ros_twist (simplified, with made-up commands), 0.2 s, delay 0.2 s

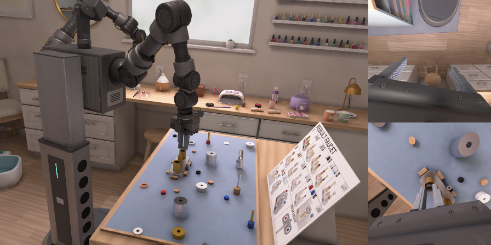R -5 -570 86, 0 0 -100, -19 -98 0, 16. L 457 -21 259, 0 0 -100, 0 100 0, 110. Base. Camera -998 -1032 619, 84 39 -36, 44 -89 6

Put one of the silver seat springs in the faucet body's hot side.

right_twist: {linear: {x: 0.000, y: 0.001, z: -0.006}, angular: {x: 0.00, y: 0.00, z: 0.00}}
right_gripper: {position: 0.013}
left_twist: {linear: {x: 0.000, y: 0.000, z: 0.000}, angular: {x: 0.00, y: 0.00, z: 0.00}}
left_gripper: {position: 0.110}
cmd_vel: {linear: {x: 0.000, y: 0.000}, angular: {z: 0.00}}
